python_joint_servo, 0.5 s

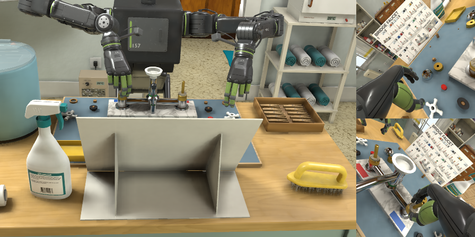R joints 122 40 -110 112 -98 59 -123, 491 -96 95, 0 1 -100, 94 34 1, 24, tips 15 27 125, 24 65 126, 6 66 126, -10 40 66, -22 39 59. L joints 110 54 -97 91 91 -63 19, 568 258 112, 0 0 -100, -94 34 -1, 51, tips 15 -14 125, 24 -80 126, 6 -80 125, -10 -40 66, -21 -39 60. Torso joints 281. Base. Camera 1774 -72 744, -86 11 -50, 9 99 7
right.servo_j([2.129, 0.690, -1.918, 1.947, -1.703, 1.030, -2.143])
right.gripper.move(0.024)
right.move_thumb(0.015, 0.027, 0.125)
right.move_index(0.024, 0.065, 0.126)
right.move_middle(0.006, 0.066, 0.126)
right.move_ring(-0.010, 0.040, 0.066)
right.move_little(-0.022, 0.039, 0.059)
left.servo_j([1.927, 0.946, -1.697, 1.584, 1.585, -1.107, 0.324])
left.gripper.move(0.051)
left.move_thumb(0.015, -0.014, 0.125)
left.move_index(0.024, -0.080, 0.126)
left.move_middle(0.006, -0.080, 0.125)
left.move_ring(-0.010, -0.040, 0.066)
left.move_little(-0.021, -0.039, 0.060)
torso.move(0.281)
base.move(0.000, 0.000, 0.000)

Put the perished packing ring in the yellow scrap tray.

right.servo_j([2.138, 0.689, -1.909, 1.942, -1.685, 1.040, -2.154])
right.gripper.move(0.005)
right.move_thumb(0.016, 0.036, 0.123)
right.move_index(0.023, 0.060, 0.124)
right.move_middle(0.006, 0.059, 0.124)
right.move_ring(-0.010, 0.041, 0.063)
right.move_little(-0.022, 0.039, 0.057)
left.move_thumb(0.015, -0.013, 0.125)
left.move_ring(-0.010, -0.041, 0.066)
